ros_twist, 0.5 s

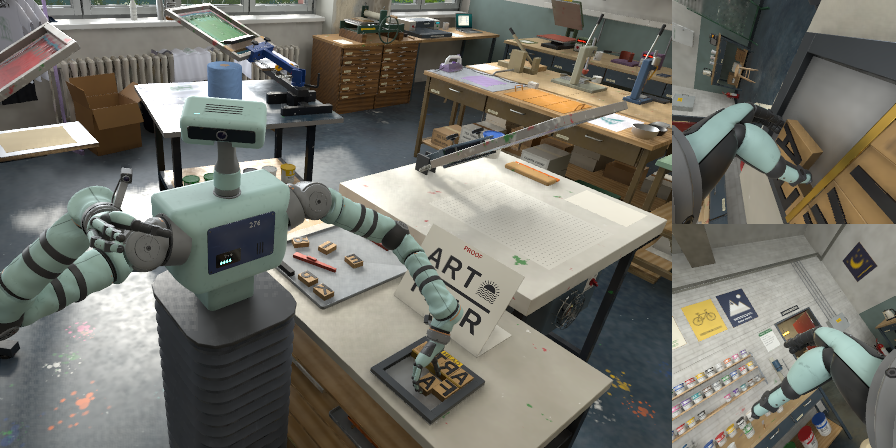R 396 -346 678, 88 48 3, 44 -82 35, 81, tips 13 -10 103, 18 89 104, 3 90 105. L 458 356 30, 32 10 -94, -2 99 10, 68, tips 12 1 105, 18 -79 106, 4 -80 105. Base. Camera 1043 -560 1083, -65 58 -49, 63 77 9

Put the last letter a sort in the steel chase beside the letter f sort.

right_twist: {linear: {x: 0.000, y: -0.001, z: 0.000}, angular: {x: 0.00, y: 0.00, z: 0.00}}
right_gripper: {position: 0.081}
right_thumb: {thumb_x: 0.000, thumb_y: 0.000, thumb_z: 0.000}
right_index: {index_x: 0.000, index_y: 0.000, index_z: 0.000}
right_middle: {middle_x: 0.000, middle_y: 0.000, middle_z: 0.000}
left_twist: {linear: {x: -0.001, y: 0.019, z: 0.006}, angular: {x: 0.31, y: 0.00, z: 0.00}}
left_gripper: {position: 0.067}
left_thumb: {thumb_x: 0.000, thumb_y: 0.000, thumb_z: 0.000}
left_index: {index_x: 0.000, index_y: 0.000, index_z: 0.000}
left_middle: {middle_x: 0.000, middle_y: 0.000, middle_z: 0.000}
cmd_vel: {linear: {x: 0.000, y: 0.000}, angular: {z: 0.000}}
